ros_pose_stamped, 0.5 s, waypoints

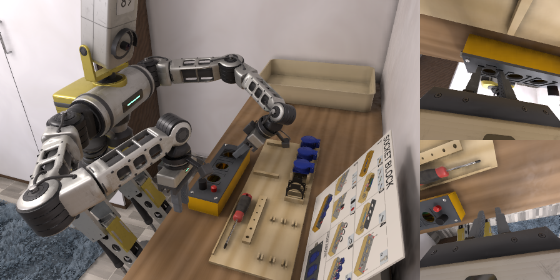R 365 -242 131, 0 0 -100, -7 -100 0, 24. L 416 110 77, -65 4 -76, -6 -100 0, 36. Base. Camera 675 -836 707, -31 80 -51, 94 34 -4
right_pose: {position: {x: 0.3649, y: -0.2424, z: 0.1315}, orientation: {x: -0.999, y: 0.033, z: 0.001, w: 0.000}}
right_gripper: {position: 0.0238}
left_pose: {position: {x: 0.4162, y: 0.1103, z: 0.0774}, orientation: {x: -0.938, y: 0.028, z: 0.345, w: 0.012}}
left_gripper: {position: 0.0355}
base: {forward: 0.0000, left: 0.0000, turn_left: 0.000}

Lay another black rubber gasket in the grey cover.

right_pose: {position: {x: 0.3650, y: -0.2422, z: 0.1314}, orientation: {x: -0.999, y: 0.033, z: 0.001, w: 0.000}}
left_pose: {position: {x: 0.4192, y: 0.1099, z: 0.1114}, orientation: {x: -0.939, y: -0.005, z: 0.343, w: 0.013}}
base: {forward: -0.0001, left: 0.0000, turn_left: 0.000}
